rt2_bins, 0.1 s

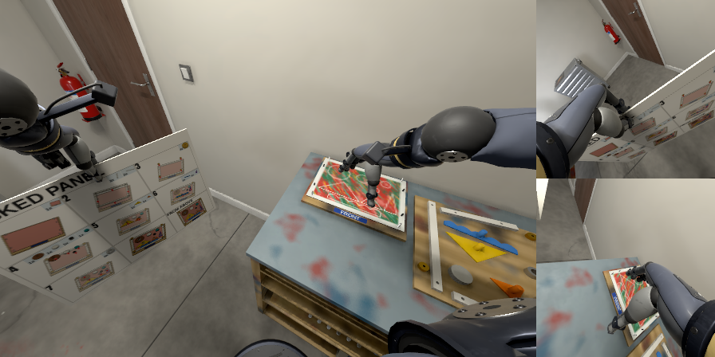R 394 -309 1159, 0 0 -100, 100 0 0, 96, tips 15 -12 123, 21 106 124, 4 106 125, -13 107 122, -28 104 102. L 503 250 1224, 4 1 -100, -88 -47 -4, 0, tips 16 -37 124, 25 -50 126, 8 -49 124, -11 -43 56, -22 -42 51. Base. Head -15 44. Camera 130 -20 1496, 69 -18 -70, -25 -97 0

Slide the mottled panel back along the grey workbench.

0 128 128 128 128 128 128 0 128 128 128 128 128 128 128 128 128 128 128 128 128 128 128 128 128 128 128 128 128 255 128 128 128 128 128 128 128 128 128 128 128 128 128 128 128 128 128 136 128 128
